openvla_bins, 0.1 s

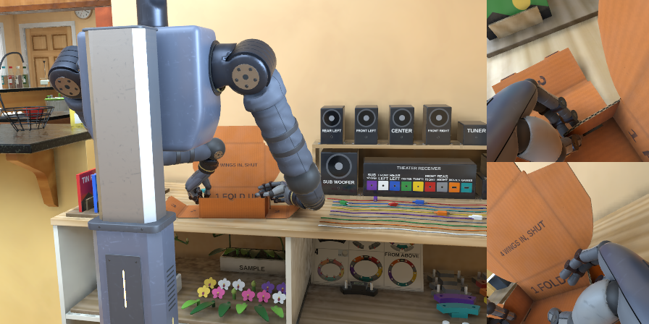R 60 106 1775, -94 17 30, 24 -30 92, 39, tips 17 20 124, 24 74 125, 8 72 125, -10 40 66, -21 39 59. L -140 134 1814, 27 85 45, 96 -19 -23, 2, tips 16 -36 124, 25 -53 125, 5 -52 125, -10 -43 56, -22 -42 51. Base. Camera 479, -3 -98 -17

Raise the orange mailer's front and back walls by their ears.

128 128 128 128 128 128 101 127 128 127 128 128 128 128 129 128 128 128 128 128 128 128 127 118 124 125 135 128 20 128 129 128 128 127 128 128 126 128 128 128 128 128 128 128 128 128 128
